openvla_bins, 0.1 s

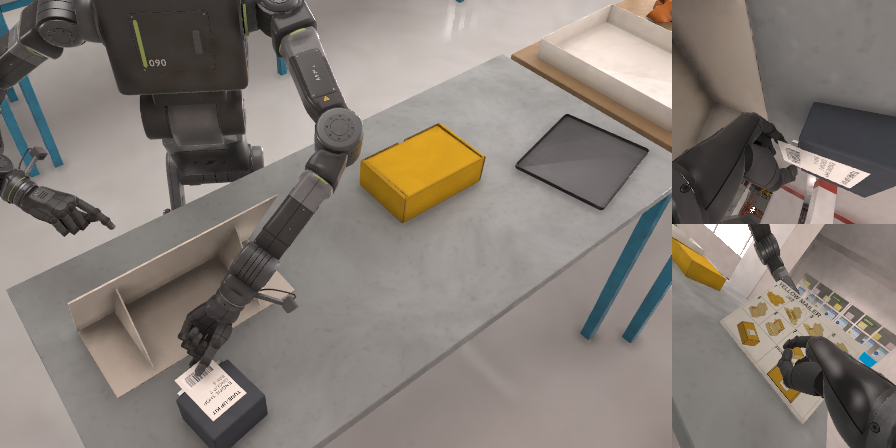R -526 19 1340, 45 73 51, 81 -10 -57, 0, tips 32 78 95, 28 110 121, 5 40 64, -10 38 59, -22 38 54. L -259 267 1167, -37 85 -37, 49 -16 -86, 17, tips 15 -24 124, 16 -69 125, 6 -43 74, -10 -40 66, -22 -39 60. Base. Camera 1117, 1 -68 -73

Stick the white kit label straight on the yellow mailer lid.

128 128 128 128 128 128 0 128 128 128 128 128 128 128 128 128 128 128 128 128 128 128 128 128 128 128 128 128 41 128 127 128 128 130 128 128 128 128 128 128 128 128 128 128 128 128 128
